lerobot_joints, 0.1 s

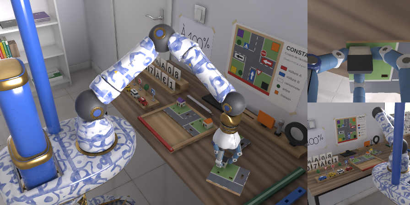R joints 0 50 -62 100 51 62 15, 411 -321 84, 1 0 -100, -8 -100 0, 29, tips 0 -22 147, 22 13 147, -17 11 145. Torso joints 486. Base. Camera -178 -778 827, 44 69 -57, 84 -54 0
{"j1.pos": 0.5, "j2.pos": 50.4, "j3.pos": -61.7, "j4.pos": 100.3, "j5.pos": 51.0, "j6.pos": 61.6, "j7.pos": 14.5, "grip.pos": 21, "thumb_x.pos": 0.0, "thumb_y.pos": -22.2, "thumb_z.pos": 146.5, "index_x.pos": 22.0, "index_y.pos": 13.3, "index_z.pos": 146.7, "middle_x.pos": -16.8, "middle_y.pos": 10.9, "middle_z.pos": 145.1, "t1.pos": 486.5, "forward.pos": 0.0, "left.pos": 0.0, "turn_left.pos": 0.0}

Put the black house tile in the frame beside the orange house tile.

{"j1.pos": -2.6, "j2.pos": 45.6, "j3.pos": -60.4, "j4.pos": 105.1, "j5.pos": 47.3, "j6.pos": 58.5, "j7.pos": -1.4, "grip.pos": 10, "thumb_x.pos": 0.0, "thumb_y.pos": -0.7, "thumb_z.pos": 135.6, "index_x.pos": -3.0, "index_y.pos": -7.7, "index_z.pos": 129.7, "middle_x.pos": 2.4, "middle_y.pos": -1.0, "middle_z.pos": 133.3, "t1.pos": 486.4, "forward.pos": 0.0, "left.pos": 0.1, "turn_left.pos": 0.0}
